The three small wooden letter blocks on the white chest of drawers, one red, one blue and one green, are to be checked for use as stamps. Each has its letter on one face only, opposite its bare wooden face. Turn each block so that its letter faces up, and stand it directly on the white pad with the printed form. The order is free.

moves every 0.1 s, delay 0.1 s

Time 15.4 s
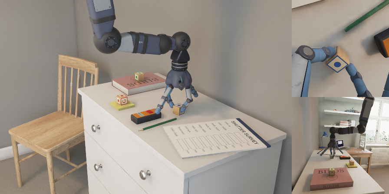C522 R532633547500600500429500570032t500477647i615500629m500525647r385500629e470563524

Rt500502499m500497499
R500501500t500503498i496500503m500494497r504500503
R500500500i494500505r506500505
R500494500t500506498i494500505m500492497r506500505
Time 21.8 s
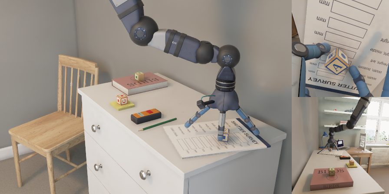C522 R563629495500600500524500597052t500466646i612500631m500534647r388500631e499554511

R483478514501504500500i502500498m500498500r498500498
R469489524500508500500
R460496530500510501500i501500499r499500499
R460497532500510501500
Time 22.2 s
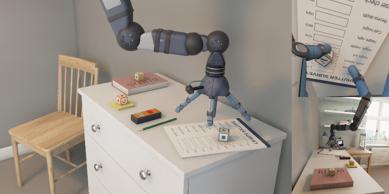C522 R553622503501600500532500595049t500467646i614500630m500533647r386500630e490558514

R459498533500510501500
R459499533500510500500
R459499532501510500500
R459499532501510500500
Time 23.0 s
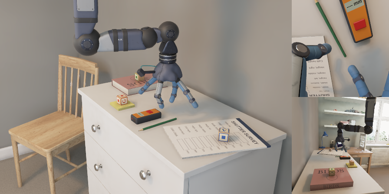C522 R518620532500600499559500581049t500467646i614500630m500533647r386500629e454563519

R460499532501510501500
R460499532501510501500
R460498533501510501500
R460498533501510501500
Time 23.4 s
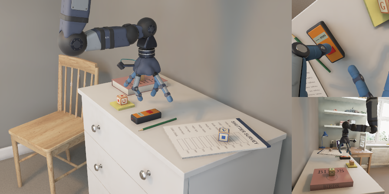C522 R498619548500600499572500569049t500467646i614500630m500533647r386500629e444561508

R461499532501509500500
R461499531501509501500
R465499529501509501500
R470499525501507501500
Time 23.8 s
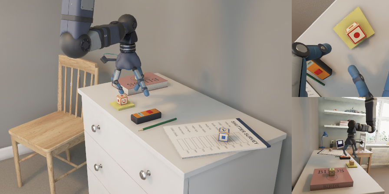C522 R483619559501600499580500559049t500467646i614500630m500533647r386500629e448561502

R476499519501505501500
R483499515501504501500
R491500509
R497500503
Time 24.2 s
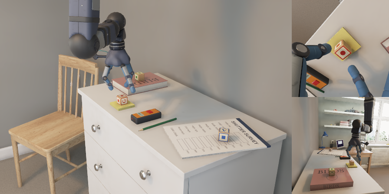C522 R474618567501600500585499553049t500467646i614500630m500533647r386500629e455562503

hold
hold
R503509503
R507517505t500501500m500498500
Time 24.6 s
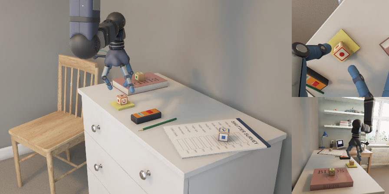C522 R474619567500600500585500553049t500467646i614500630m500533647r386500629e455562503

R507519505m500497499
R504519503500499500500t500503499i496500503m500495498r504500503
R502518501t500499500i501500500m500499500r499500500
R501515500t500502499i499500501m500497499r501500501
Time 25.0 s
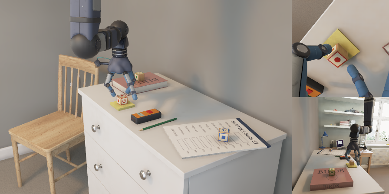C522 R476628569500600500584500554044t500469646i612500631m500529645r388500631e455562506

R500509500i497500503r504500503
Ri494500505r506500505
Rt500501500i494500505m500498500r506500505
Rt500497501i504500496m500503501r495500496
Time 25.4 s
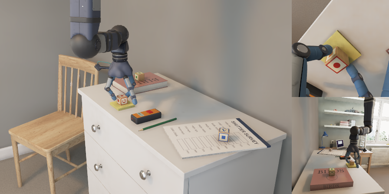C522 R476631569500600500584500554041t500470645i608500634m500527645r392500634e455562506

Rt500501500i504500497m500499500r496500497
Rt500501501i506500495m500500501r494500495
Rt500503501m500498501
Rt500503501m500498501
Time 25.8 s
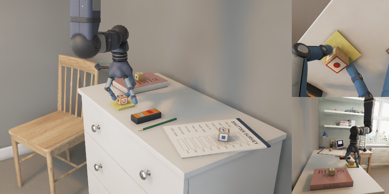C522 R476631569500600500584500554040t500471646i614500630m500527646r386500630e455562506

Rt500504500m500496500
Rt500505500m500496500
Rt500505500m500496500
Rt500505500m500496500
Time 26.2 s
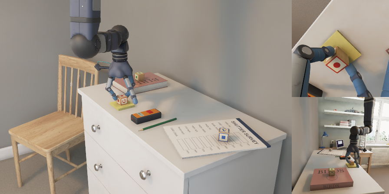C522 R476631569500600500584500554033t500475647i614500630m500524646r386500629e455562506

Rt500501499m500498499
Rt500503498i499500501m500495498r503500502
R500499500i497500502r504500504
R500493500t500505499i496500503m500494498r506500505
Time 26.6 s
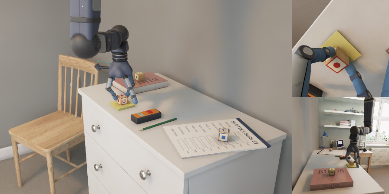C522 R476631569500600500584500554031t500476646i613500631m500523646r387500631e455562506

R500487500t500504499i497500503r506500505
R500484500i494500504
R500483499i494500504
R500489500
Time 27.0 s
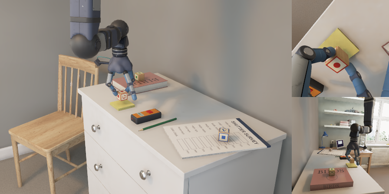C522 R476625569500600500584500554030t500477647i607500635m500523646r393500636e455562506

hold
Ri499500501r501500501
hold
R501500499
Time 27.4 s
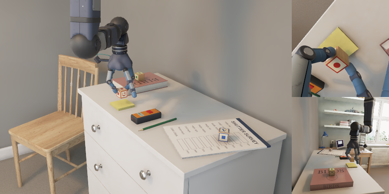C522 R476623569500600500584500554030t500477647i604500637m500523646r394500636e455562506

R507498492500499500500r498500499
R513495484500498500500
R519493476500497500500
R525493471500496500500
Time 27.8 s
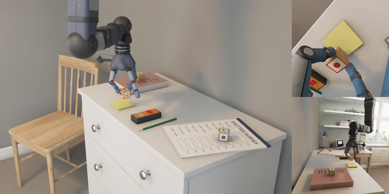C522 R480621564500600500583500556030t500477647i603500638m500523646r394500636e453562504

R529494465500495499500
R532495462500493499500
R533497461500492498500
R534499461500491497500
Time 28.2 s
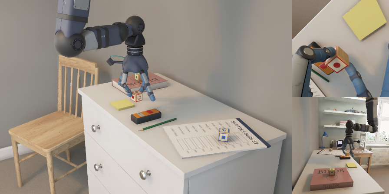C522 R493619549500600501578499563030t500477647i603500638m500523646r394500636e444560504

R534500460499491497500
R535500460498491497500
R535500460498491497500
R535500460498491498500
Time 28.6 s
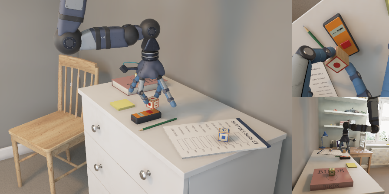C522 R508619531503600502568497573030t500477647i603500638m500523646r394500636e440561514

R535499460497491498500
R535499459497491498500
R534500459497491498500
R535500460497491498500
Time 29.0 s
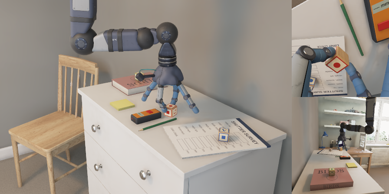C522 R525619512506600500556497583030t500477647i603500638m500523646r394500636e455563521

R535500460497491498500
R534500460497492498500
R532503462496493496500
R530507466495493494500
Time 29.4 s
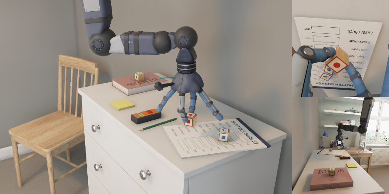C522 R538619496508600498546498589030t500477647i603500638m500523646r394500636e467563518

R523512472495495493500
R517514478495497491500
R510514485496498492500
R506513489497499494500
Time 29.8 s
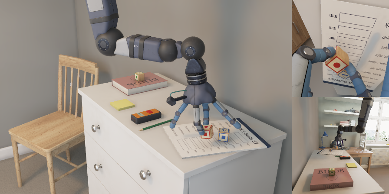C522 R547625485519598492539499592030t500477647i603500638m500523646r394500636e473562515

R501513495498500496500
R496513500
R493509503
R493504503
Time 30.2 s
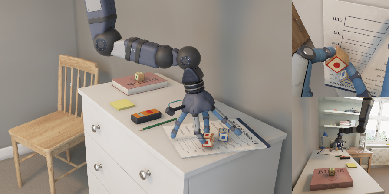C522 R547630483524597490539500592030t500477647i603500638m500523646r394500636e471563516

R492503504500500501500
R492503504500500502500
R492502503501500502500
R492502503501500502500
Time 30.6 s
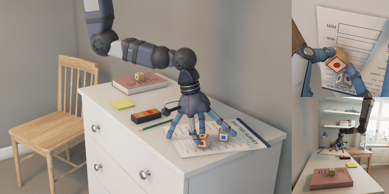C522 R543631485522597491539500592030t500477647i603500638m500523646r394500636e469563517

R492503503501500503500
R492503504501500504500
R493504503502500505500
R494505502503500506500
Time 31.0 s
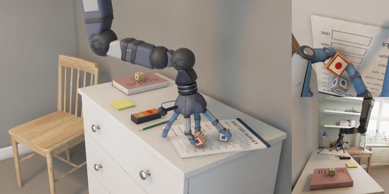C522 R540632486517598492539500592030t500477647i603500638m500523646r394500636e468563517

R496505501503500507500
R497505502503500508500
R497504502503500507500
R497504501503500506500
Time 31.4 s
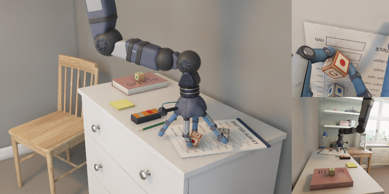C522 R538635487507600497539500592030t500477647i603500638m500523646r394500636e472563515

R498503500
hold
hold
hold
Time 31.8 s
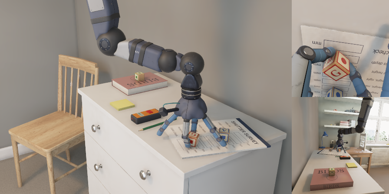C522 R537636487503600499539500592030t500477647i603500638m500523646r394500636e474562514

R501500500501500502500t500503499m500496499
R501500500501500503500t500501500m500499500r499500500
Rt500499500m500501500
hold
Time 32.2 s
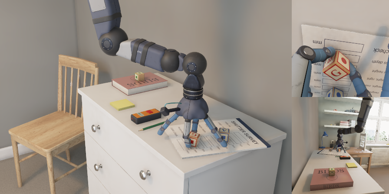C522 R537636487500600500539500592032t500476647i603500638m500524647r394500636e476562513

Rt500499500m500501500r500500501
Rt500499500r500500501
Rt500497500m500503500
R500499500t500492500i504500497m500506500r498500498
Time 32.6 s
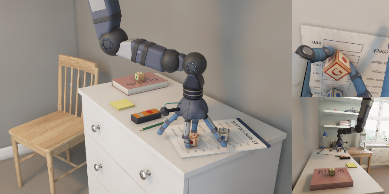C522 R537636487500600500539500592035t500474647i603500638m500525647r395500637e476562513

R500492500i507500495m500507500r494500495
R500483500i509500493r493500494
R499474502i507500494r494500495
R497470508500501500500i505500496
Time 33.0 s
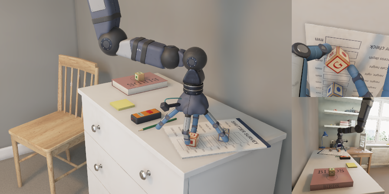C522 R537630488500600500539500592048t500467647i610500633m500531647r389500632e476562513

R492477524500503500500r497500498
R486488540500505501500
R482495549501506501500
R482496550501507500500
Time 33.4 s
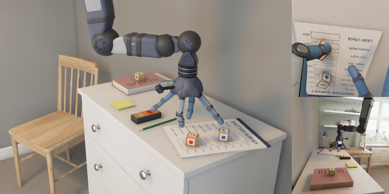C522 R533622500500600499544501590049t500467647i614500629m500532647r385500629e470563517

R482497551501507500500
R482497551501507500500
R482497551501507500500
R482497551501506500500
